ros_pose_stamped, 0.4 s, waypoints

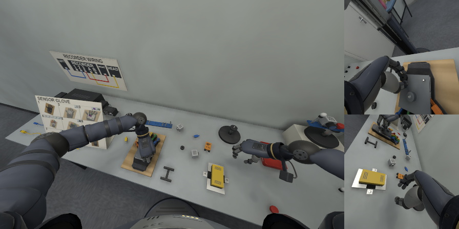R 340 -329 143, 0 -1 -100, 64 77 -1, 30, tips 15 24 125, 24 70 125, 7 70 125, -10 40 66, -21 39 60. L 379 139 66, 0 -1 -100, 95 31 0, 18, tips 16 -29 124, 24 -62 126, 7 -62 125, -10 -42 56, -22 -42 51. Base. Head 0 48. Camera 129 0 689, 67 0 -74, 0 -100 0
right_pose: {position: {x: 0.3404, y: -0.3292, z: 0.1434}, orientation: {x: -0.343, y: -0.939, z: 0.003, w: 0.000}}
right_gripper: {position: 0.0302}
right_thumb: {thumb_x: 0.0153, thumb_y: 0.0244, thumb_z: 0.1245}
right_index: {index_x: 0.0241, index_y: 0.0696, index_z: 0.1254}
right_middle: {middle_x: 0.0066, middle_y: 0.0696, middle_z: 0.1254}
right_ring: {ring_x: -0.0099, ring_y: 0.0403, ring_z: 0.0657}
right_little: {little_x: -0.0212, little_y: 0.0390, little_z: 0.0598}
left_pose: {position: {x: 0.3789, y: 0.1389, z: 0.0660}, orientation: {x: 0.589, y: 0.808, z: -0.002, w: 0.005}}
left_gripper: {position: 0.0179}
left_thumb: {thumb_x: 0.0157, thumb_y: -0.0290, thumb_z: 0.1243}
left_index: {index_x: 0.0242, index_y: -0.0621, index_z: 0.1256}
left_middle: {middle_x: 0.0067, middle_y: -0.0618, middle_z: 0.1251}
left_ring: {ring_x: -0.0100, ring_y: -0.0419, ring_z: 0.0562}
left_little: {little_x: -0.0219, little_y: -0.0422, little_z: 0.0509}
base: {forward: 0.0000, left: 0.0000, turn_left: 0.000}
head: {pan: 0.000, tilt: 0.836}

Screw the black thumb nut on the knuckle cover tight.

right_pose: {position: {x: 0.3401, y: -0.3291, z: 0.1434}, orientation: {x: -0.343, y: -0.939, z: 0.003, w: 0.001}}
right_gripper: {position: 0.0304}
right_thumb: {thumb_x: 0.0155, thumb_y: 0.0240, thumb_z: 0.1246}
right_index: {index_x: 0.0241, index_y: 0.0688, index_z: 0.1254}
right_ring: {ring_x: -0.0100, ring_y: 0.0403, ring_z: 0.0653}
right_little: {little_x: -0.0215, little_y: 0.0397, little_z: 0.0590}
left_pose: {position: {x: 0.3788, y: 0.1382, z: 0.0670}, orientation: {x: 0.868, y: 0.497, z: -0.001, w: 0.001}}
left_gripper: {position: 0.0033}
left_thumb: {thumb_x: 0.0163, thumb_y: -0.0422, thumb_z: 0.1211}
left_index: {index_x: 0.0228, index_y: -0.0546, index_z: 0.1233}
left_middle: {middle_x: 0.0064, middle_y: -0.0572, middle_z: 0.1231}
left_ring: {ring_x: -0.0104, ring_y: -0.0414, ring_z: 0.0569}
left_little: {little_x: -0.0213, little_y: -0.0413, little_z: 0.0514}
